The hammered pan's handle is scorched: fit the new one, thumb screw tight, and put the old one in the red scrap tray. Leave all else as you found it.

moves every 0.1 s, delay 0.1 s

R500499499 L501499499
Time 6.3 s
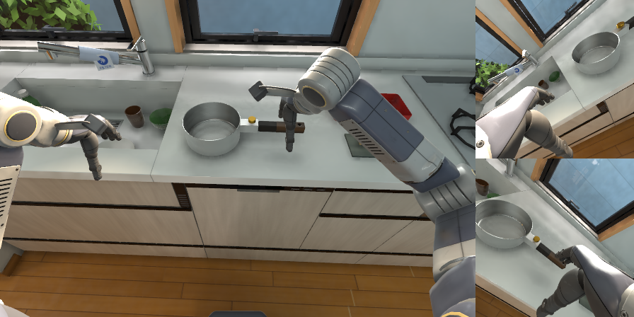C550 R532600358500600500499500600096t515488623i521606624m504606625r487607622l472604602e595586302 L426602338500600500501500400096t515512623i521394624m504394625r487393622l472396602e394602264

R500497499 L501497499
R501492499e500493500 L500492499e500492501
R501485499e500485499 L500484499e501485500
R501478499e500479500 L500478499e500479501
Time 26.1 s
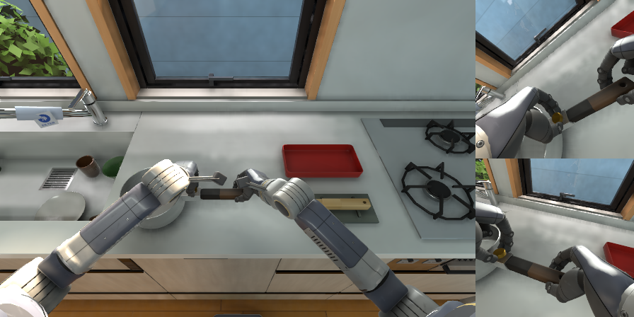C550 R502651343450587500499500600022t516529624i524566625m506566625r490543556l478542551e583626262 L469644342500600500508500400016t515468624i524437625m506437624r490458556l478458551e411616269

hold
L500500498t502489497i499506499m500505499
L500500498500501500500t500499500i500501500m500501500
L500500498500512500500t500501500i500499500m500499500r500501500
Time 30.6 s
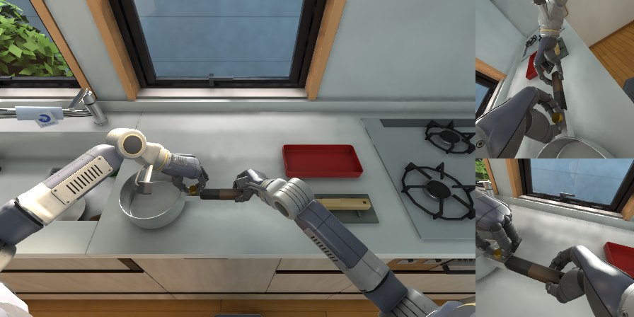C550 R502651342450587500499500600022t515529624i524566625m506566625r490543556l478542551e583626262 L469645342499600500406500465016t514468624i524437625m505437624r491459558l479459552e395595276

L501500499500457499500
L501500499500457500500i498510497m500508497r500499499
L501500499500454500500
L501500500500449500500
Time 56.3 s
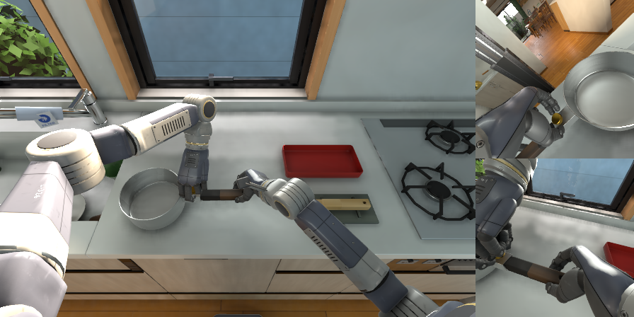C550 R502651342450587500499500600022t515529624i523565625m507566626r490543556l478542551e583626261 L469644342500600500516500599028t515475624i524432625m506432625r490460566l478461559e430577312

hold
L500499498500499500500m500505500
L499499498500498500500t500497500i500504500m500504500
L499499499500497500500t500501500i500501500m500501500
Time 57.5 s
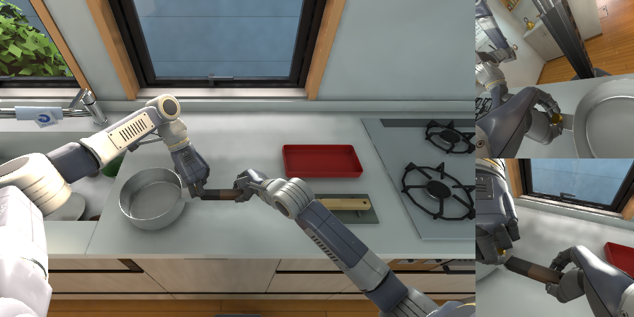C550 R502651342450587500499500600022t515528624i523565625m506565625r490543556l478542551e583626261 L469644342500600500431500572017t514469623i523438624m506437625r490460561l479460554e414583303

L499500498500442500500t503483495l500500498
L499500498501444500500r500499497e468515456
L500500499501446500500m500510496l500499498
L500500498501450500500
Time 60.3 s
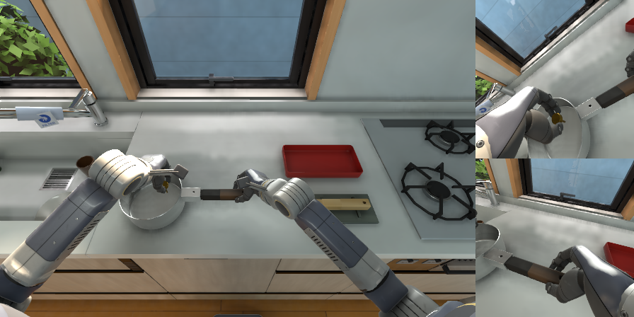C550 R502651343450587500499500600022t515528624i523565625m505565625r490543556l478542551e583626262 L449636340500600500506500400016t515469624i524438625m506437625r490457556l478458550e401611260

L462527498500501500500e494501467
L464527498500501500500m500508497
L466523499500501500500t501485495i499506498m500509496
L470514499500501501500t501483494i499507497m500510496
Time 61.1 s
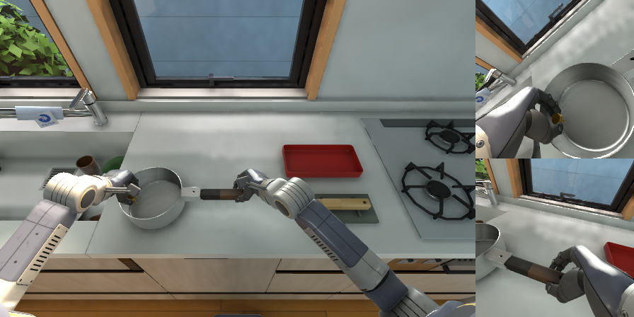C550 R502651343450587500499500600022t515528624i523565625m505565625r490543556l478542551e583626262 L423651339500600500503500400016t515469624i524438624m507437625r490457556l478458550e396610240

hold
hold
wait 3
L502499499
Rt502529489m500486495
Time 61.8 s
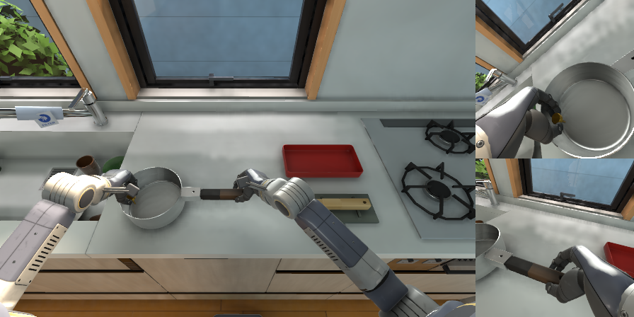C550 R502651343450587500499500600022t515528624i523565625m505565625r490543556l478542551e583626262 L422651339500600500503500400016t515469624i524438625m507437625r490457556l478458550e396610240

hold
hold
R507499499
R514499499e508497495
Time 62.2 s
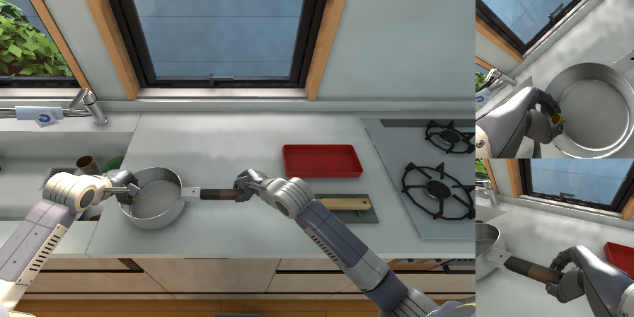C550 R502651343450587500499500600022t515529624i523566625m506566625r490543556l478542551e583626262 L423651339500600500503500400016t515469624i524438625m507437625r490457556l478458550e396610240

R520499499e511496492
R526499499e513496490
R531499499e516496489
R533498500e518493491
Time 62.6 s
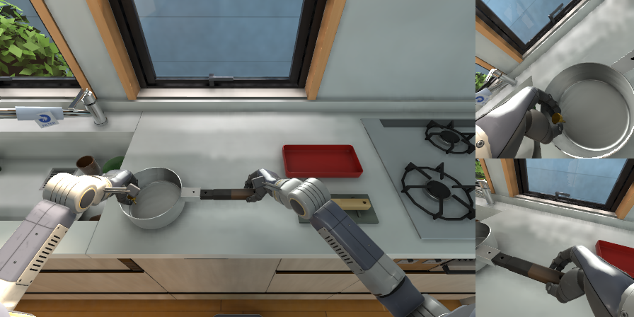C550 R512651343450587500499500600022t514529624i523566625m506566625r490543556l478542551e587625258 L423651339500600500503500400016t515469624i524438625m507437625r490457556l478458550e396610240

R534491506
R536485511
R538485516 L500500499
R540489520
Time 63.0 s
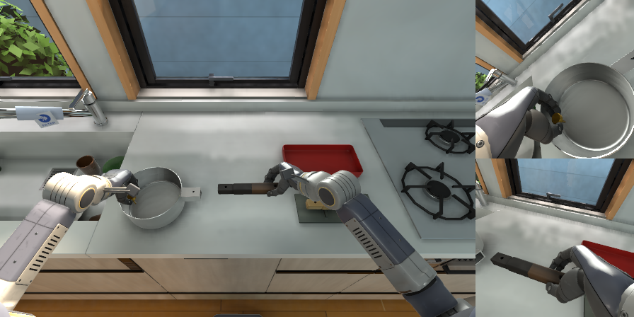C550 R528647347450587500499500600022t514529624i523565625m506566626r490543556l478542551e596620256 L423651339500600500503500400016t515469624i524438625m507437625r490457556l478458550e396610240

R540493522
R541497523
R541499523499500501500e516482512
R541499524e514482514
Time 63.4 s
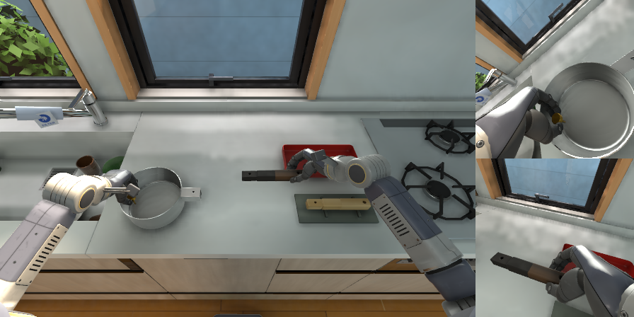C550 R545645357450586499499500600022t514529624i523565625m506566626r490543556l478542551e604613260 L423651339500600500503500400016t515469624i524438625m507437625r490457556l478458550e396610239

R542499524e509485514
R541500523e506487515
R541500523500500500500 Lt502488496
R540499523
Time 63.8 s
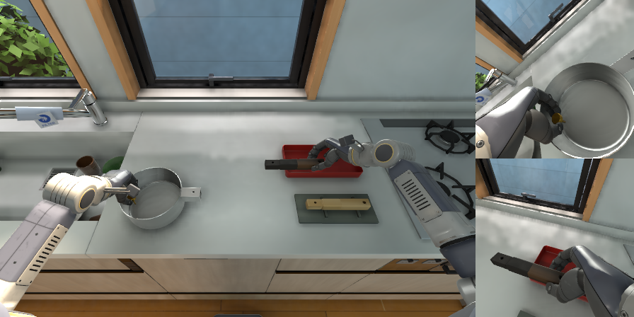C550 R564645369449586498499501600022t514529624i523565625m506566626r490543556l478542551e608606266 L423651339500600500503500400016t515469624i524438625m507437625r490457556l478458550e396610239

R540499523500500500500
R538501522
R532507519
R525513514
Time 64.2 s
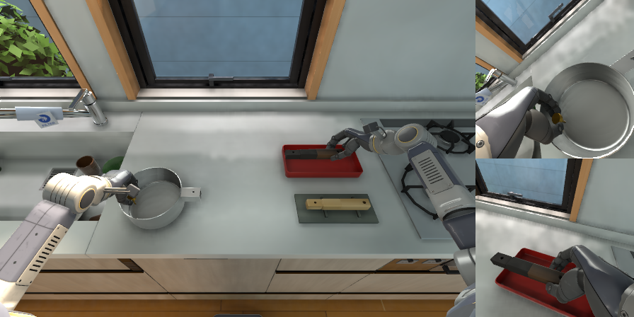C550 R581645380449586498498501600022t514529624i523565625m506566626r490543556l478542551e608601275 L423651339500600500503500400016t516469624i524438625m507437625r490457556l478458550e396610239

R515511508
R507506503
hold
hold
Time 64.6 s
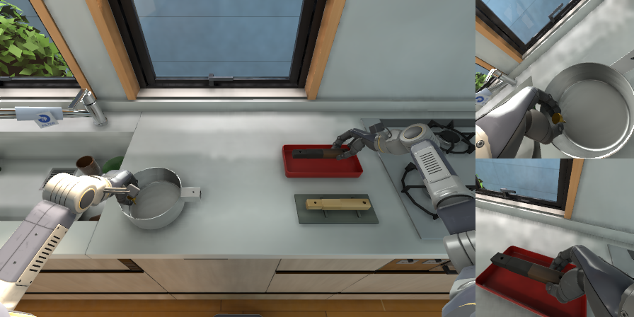C550 R587650383449586498499501600022t514529624i523565625m506566626r490543556l478542551e606599281 L423651339500600500503500400016t516469624i524438625m507437625r490457556l478458550e396610239

hold
hold
R497507497499501500500
R494515495499502500500e498505497
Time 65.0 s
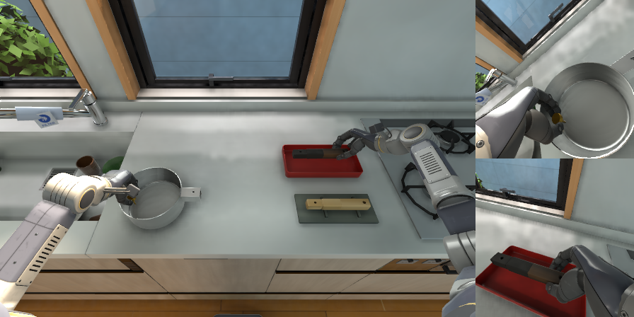C550 R587650383449586498499501600022t514529624i523565625m506566626r490543556l478542551e606599281 L423651339500600500503500400016t516469624i524438625m507437625r490457556l478458550e396610239

R495519496500502500500e496506499
R499519498e494505502
R499515499
R499511499t504529489m500485494
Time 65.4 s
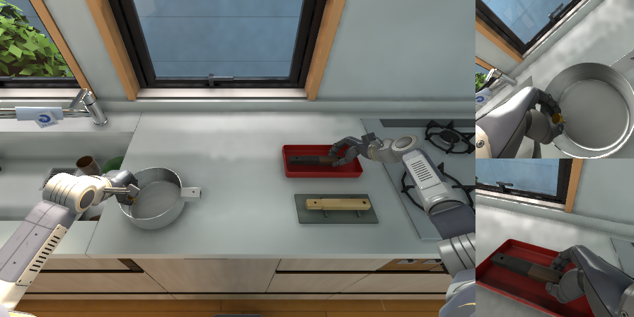C550 R585659382449586499501502600022t514529624i523565625m506566626r490543556l478542551e604602280 L423651339500600500503500400016t516469624i524438625m507437625r490457556l478458550e396610239

R499506499
R500502499
hold
hold
Rt501515496i499493498m499492497
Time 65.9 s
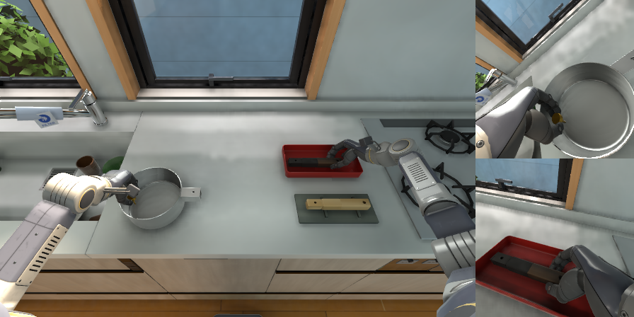C550 R585661382449586499501502600022t515528624i523565625m507566625r490543556l478542551e603603281 L423651339500600500503500400016t516469624i524438625m507437625r490457556l478458550e396610239

Rt499500500i500499500m500499500
Rt500499500i500502500m500501500 Lt500488497i499506498
R500496498t500498500i500503500m500503500
R500481499t500498499i500504500m500504500
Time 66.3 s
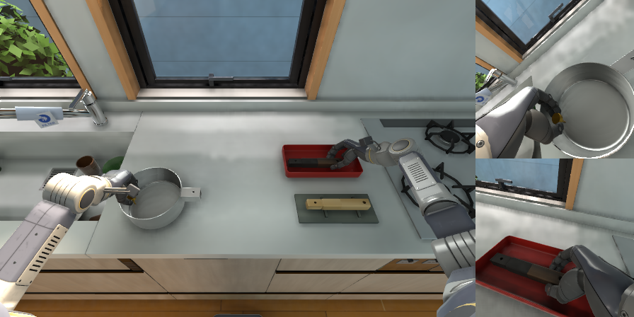C550 R585661382449586499501502600026t515526625i523567625m507567626r490543556l478542551e603603281 L423651339500600500503500400016t515469624i524438625m507437625r490457556l478458550e396610239

R500465498t500492499i500508500m500508499r500499502l500499501
R502464490t500487500i500513501m500512500r500498504l501498505
R504472481t501489500i500509500r500499503l500499504
R507483468500499500500i500505500r500499506l501498504e514503470
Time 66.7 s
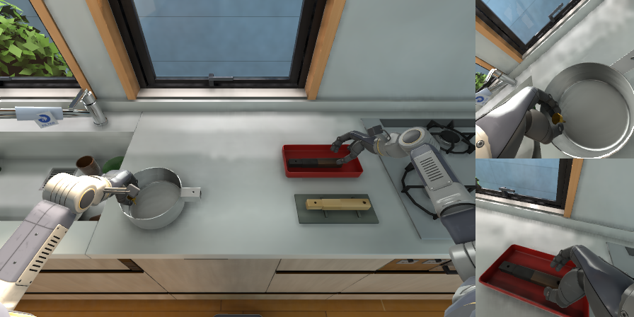C550 R586648380450586499501502600045t515517624i523577626m507577625r490541559l478540553e607601277 L423651339500600500503500400016t515470624i524438625m507438625r490457556l478458550e396610239

R510494457i500501500r500499505l500499505e512509460
R511499452501499500500e507513456
R511500451501498500500e502513455
R511500451r500500502e497512457
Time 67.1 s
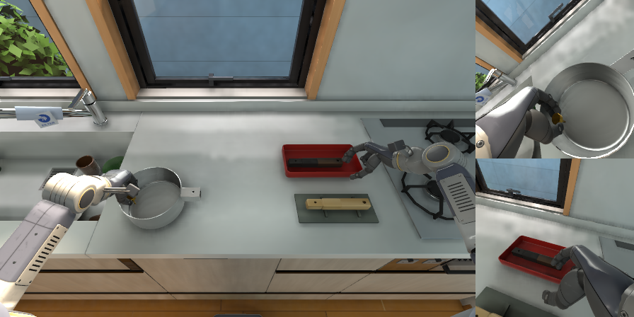C550 R590645361450587500500501600052t515513624i523580626m507580625r490540564l478539559e612604260 L422651339500600500503500400016t515470624i524438625m507438625r490457556l478458550e396610239

R511502452e494512459
R509507459500499500500e491511466
R507512469t500501500e490509476
R504512482
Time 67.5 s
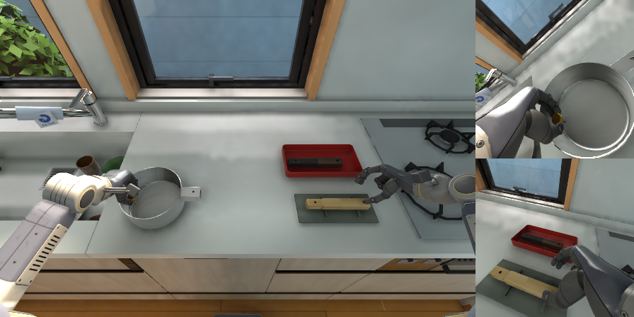C550 R596648341450587499499500600052t515513624i523580626m507580625r490540566l478539559e609611240 L422651339500600500503500400016t515470624i524438625m507438625r490457556l478458550e396610240

R502508492
hold
hold
hold
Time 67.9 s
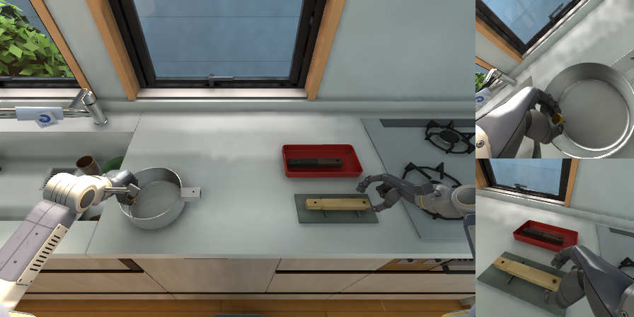C550 R596650339450587499499500600052t515513624i523580626m507580625r490540566l478539559e607612238 L423651339500600500503500400016t515470624i524438625m507438625r490457556l478458550e396610240

R496504498t500504500i500496500m500495500
R493510498t500505500i500495500
R491514499i500495500m500495500
R491514500t499504500i500496500m500496500
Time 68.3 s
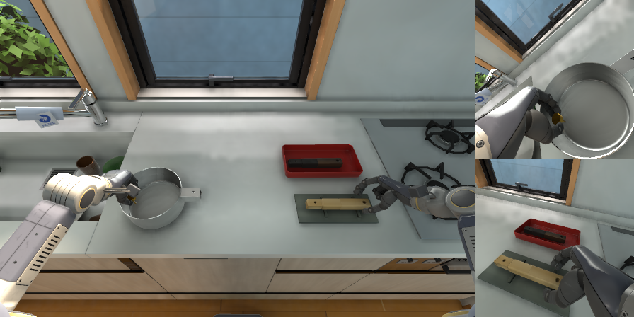C550 R594654339450587499498500600044t516517624i523576626m507576625r490540566l478539559e606613238 L423651339500600500503500400016t515470624i524438625m507438625r490457556l478458550e396610240

R493511499t500502500m500498500
R495507499t500509499i500495499m499495499r500500498l501500499
R497504499501500500500t500502500i500498500m500498500r499500500l501500500
Ri500501500m499500500r500500501
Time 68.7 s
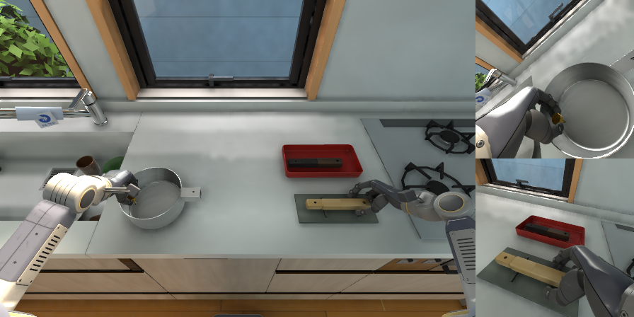C550 R591658339450587499498500600034t515522624i523572625m506572625r490540565l479539559e603616238 L423651339500600500503500400016t515470624i524438625m507438625r490457556l478458550e396610240

Ri500502500m500502500l500500501
hold
Rt500499500
hold
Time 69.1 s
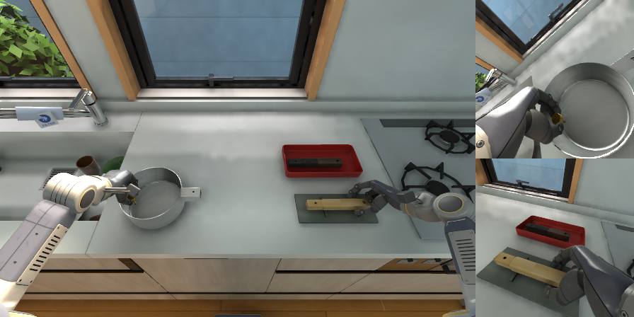C550 R591658339450587500498500600037t515521624i523573625m506573625r490540566l479539560e603616238 L423651339500600500503500400016t515470624i524438625m507438625r490457556l478458550e396610240

hold
R500500500t500504500i500497500m500496500
Rt500512500i500489500m500489500
Ri500489500m500489500
